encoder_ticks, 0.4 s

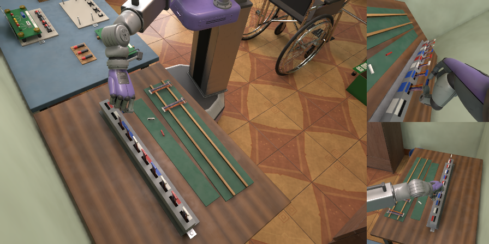R joints -43 91 163 26 -51 -67, 571 568 932, 35 11 -93, -8 99 9, 3, tips 17 30 104, 18 65 105, 7 33 71, -8 28 64, -17 30 57. Torso joints 607. Base. Camera 649 1097 1593, -30 -50 -81, -90 43 7
1564,3081,163,2348,1463,1283,3,17,30,104,18,65,105,7,33,71,-8,28,64,-17,30,57,607,0,0,2048

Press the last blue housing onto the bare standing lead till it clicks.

1569,3073,169,2373,1478,1214,0,18,37,101,19,58,101,7,33,70,-9,28,63,-17,31,57,607,0,0,2048
